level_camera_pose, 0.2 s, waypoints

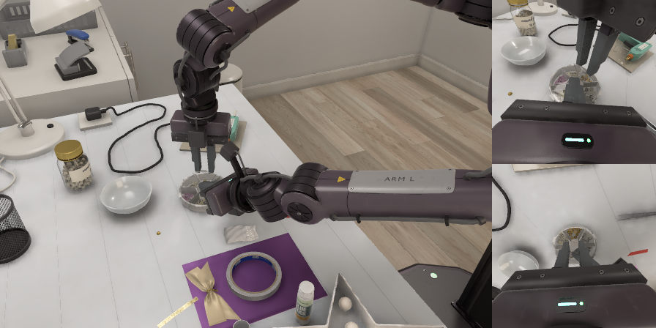R -90 510 657, 0 100 0, 99 0 -12, 17. L -87 540 623, -61 46 65, 73 1 68, 0. Camera 573, 0 61 79, 100 1 0
R477628414500600500599500488017 L478635406439546565573501568000

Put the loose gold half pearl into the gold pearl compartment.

R477628413500600500599500488017 L479638405440549564573501568000
